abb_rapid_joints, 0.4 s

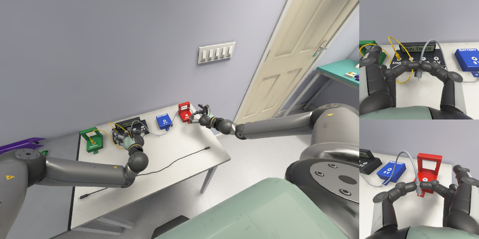R joints 62 71 -111 101 30 -8 164, 633 -337 898, 89 34 -30, 36 -93 2, 4, tips 0 -14 128, 23 77 145, 0 8 131, -23 78 145. L joints 76 11 -137 97 82 -86 138, 624 34 919, 95 4 -30, 0 -99 -13, 0, tips 0 11 129, 23 -82 143, 0 -5 131, -23 -82 143. Torso joints 751. Base. Camera 128 -34 1478, 63 -27 -73, -39 -92 0
T_ROB_R: MoveAbsJ [62.3,71.2,-110.9,100.7,29.7,-8.3,163.8], vmax, fine, tool0;
T_ROB_R: g_MoveTo 4.1;
T_ROB_R: Set_thumb [0.0,-13.8,127.6];
T_ROB_R: Set_index [23.0,76.9,145.0];
T_ROB_R: Set_middle [0.0,8.1,130.6];
T_ROB_R: Set_ring [-23.0,77.7,145.2];
T_ROB_L: MoveAbsJ [75.6,10.6,-137.2,97.2,81.7,-86.0,137.9], vmax, fine, tool0;
T_ROB_L: g_MoveTo 0.0;
T_ROB_L: Set_thumb [0.0,11.0,129.3];
T_ROB_L: Set_index [23.0,-82.2,142.8];
T_ROB_L: Set_middle [0.0,-4.9,131.4];
T_ROB_L: Set_ring [-23.0,-81.9,143.1];
Set_torso [751.3];
Set_base [0.0,0.0,0.0];

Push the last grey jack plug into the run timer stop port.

T_ROB_R: MoveAbsJ [55.9,60.7,-107.9,92.1,43.6,-18.1,165.5], vmax, fine, tool0;
T_ROB_R: g_MoveTo 0.0;
T_ROB_R: Set_thumb [0.0,4.2,113.6];
T_ROB_R: Set_index [23.0,77.0,144.9];
T_ROB_R: Set_middle [0.0,-19.9,108.6];
T_ROB_R: Set_ring [-23.0,76.9,145.2];
T_ROB_L: MoveAbsJ [71.5,-0.1,-135.1,73.6,70.8,-94.6,151.6], vmax, fine, tool0;
T_ROB_L: g_MoveTo 0.1;
T_ROB_L: Set_thumb [0.0,-9.1,113.3];
T_ROB_L: Set_index [23.0,-78.3,144.3];
T_ROB_L: Set_middle [0.0,25.0,103.4];
T_ROB_L: Set_ring [-23.0,-79.9,144.1];
